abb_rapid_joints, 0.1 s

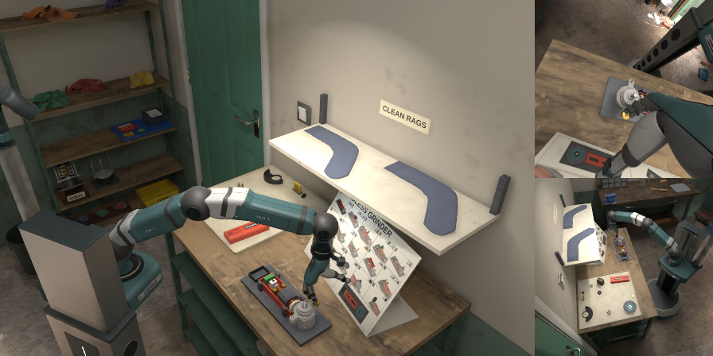R joints 74 52 51 80 164, 239 -647 125, 31 -48 -82, -43 70 -57, 96, tips 15 -12 123, 21 106 124, 4 110 126. Torso joints 576. Base. Camera -700 -923 1139, 75 38 -54, 44 -90 -2
MoveAbsJ [74.0,51.8,50.6,79.7,164.0], vmax, fine, tool0;
g_MoveTo 96.0;
Set_thumb [15.0,-11.9,122.9];
Set_index [21.4,105.8,124.1];
Set_middle [3.9,109.5,126.2];
Set_torso [576.3];
Set_base [0.0,0.0,0.0];

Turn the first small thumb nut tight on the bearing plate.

MoveAbsJ [73.9,50.2,52.3,77.6,165.0], vmax, fine, tool0;
Set_thumb [14.9,-11.8,123.3];
Set_index [21.0,106.4,124.3];
Set_middle [-3.1,106.5,126.2];
Set_base [0.3,0.0,0.1];
